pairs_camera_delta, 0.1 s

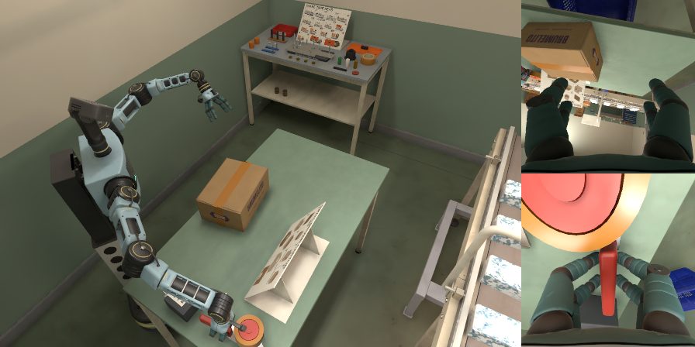R -138 570 1243, -5 65 76, -40 68 -61, 15, tips 19 -15 131, 19 16 130, -19 16 130, -19 -15 130. L -206 -312 1746, 52 83 21, 52 -50 69, 109, tips 19 63 131, 19 -62 131, -19 -63 131, -19 63 131. Base. Camera 1338, -6 -70 -72

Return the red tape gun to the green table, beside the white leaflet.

R: position x=+0 y=+14 z=+15 rotation rx=-0.3 ry=+0.6 rz=-0.5 grip=-15 thumb thumb_x=+0 thumb_y=+30 thumb_z=-18 index index_x=+1 index_y=-44 index_z=-36 middle middle_x=+1 middle_y=-42 middle_z=-30 ring ring_x=+0 ring_y=+43 ring_z=-32 | L: position x=+0 y=+0 z=+0 rotation rx=-0.1 ry=+0.1 rz=+0.0 grip=+1 thumb thumb_x=+0 thumb_y=-1 thumb_z=+0 index index_x=+0 index_y=+0 index_z=+0 middle middle_x=+0 middle_y=-1 middle_z=+0 ring ring_x=+0 ring_y=+0 ring_z=+0 | base forward=+0 left=+0 turn_left=+0.0
